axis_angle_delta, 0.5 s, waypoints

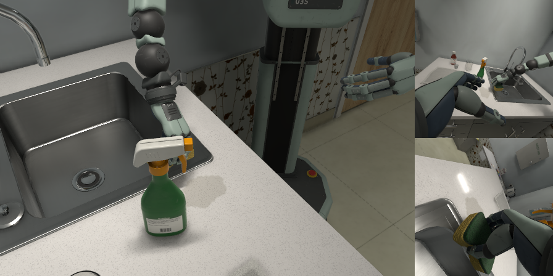R 553 -351 225, 14 -17 -97, 77 64 0, 41, tips 13 7 104, 18 62 106, 3 60 105, -11 62 103. L 553 -5 436, -62 -65 -44, -74 67 4, 80, tips 13 7 104, 18 -86 105, 4 -86 105, -10 -87 102. Camera 1139 -255 788, -75 -3 -66, -4 100 0

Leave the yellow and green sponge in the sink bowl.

right position: -5.7 -8.1 -1.1; rotation: -0.03 0.00 1.00 14.6; gripper: 2.6; thumb: -0.1 0.7 0.0; index: 0.0 -0.3 0.0; middle: 0.0 -0.3 -0.1; ring: 0.0 -0.3 -0.1
left position: 0.0 -0.1 0.0; gripper: 8.0; thumb: 0.0 0.0 0.0; index: 0.0 0.0 0.0; middle: 0.0 0.0 0.0; ring: 0.0 -0.1 0.0
